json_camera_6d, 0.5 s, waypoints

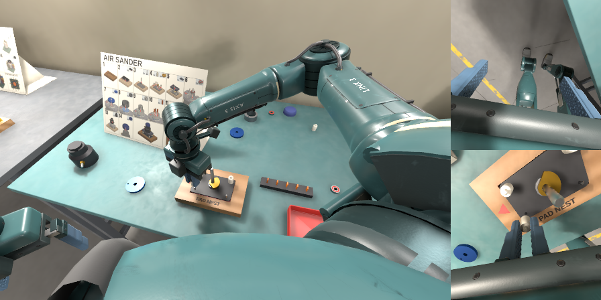R -92 85 521, -1 67 74, 83 42 -38, 14. L -318 195 323, 0 67 74, 87 -37 34, 110. Base. Head -30 48. Camera 524, 0 -67 -74
{"right": {"position": [-0.092, 0.085, 0.521], "rotation": [0.563, -0.609, 0.558, 0.826, 0.420, -0.376], "gripper": 0.014}, "left": {"position": [-0.318, 0.195, 0.323], "rotation": [-0.501, -0.638, 0.584, 0.865, -0.371, 0.336], "gripper": 0.110}, "base": [0.000, 0.000, 0.000], "head": [-0.524, 0.838]}

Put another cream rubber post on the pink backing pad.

{"right": {"position": [-0.092, 0.092, 0.528], "rotation": [0.564, -0.609, 0.558, 0.825, 0.422, -0.375], "gripper": 0.000}, "left": {"position": [-0.318, 0.195, 0.323], "rotation": [-0.501, -0.638, 0.584, 0.865, -0.371, 0.337], "gripper": 0.110}, "base": [0.000, 0.000, 0.000], "head": [-0.523, 0.838]}
